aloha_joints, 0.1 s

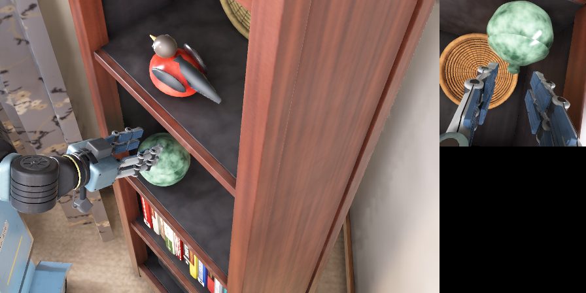R joints 103 18 161 60 66 -76, 339 -533 140, 67 -57 -47, 65 76 0, 47. Camera -322 -713 1097, 58 2 -82, 7 -100 2
[1.792, 0.317, 2.812, 1.042, 1.147, -1.324, 0.39]

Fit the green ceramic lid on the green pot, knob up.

[1.887, 0.274, 2.804, 1.060, 1.229, -1.374, 0.48]
